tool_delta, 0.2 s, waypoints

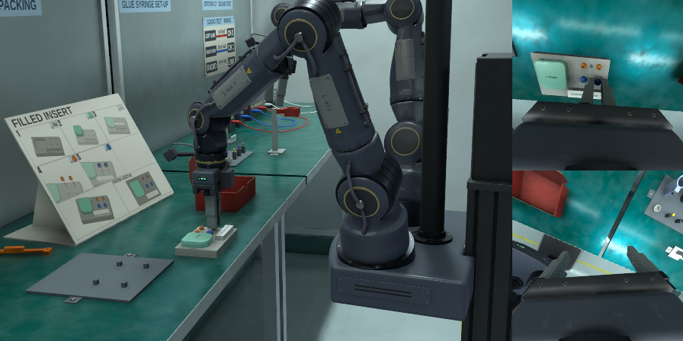R 41 244 1857, -17 98 -4, -23 0 97, 110. L -102 435 1366, 0 100 0, 26 0 96, 12. Base. Camera 1321, -1 23 97, 100 3 0

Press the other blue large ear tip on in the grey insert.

R500500500 L500500505500500500497 B500500500
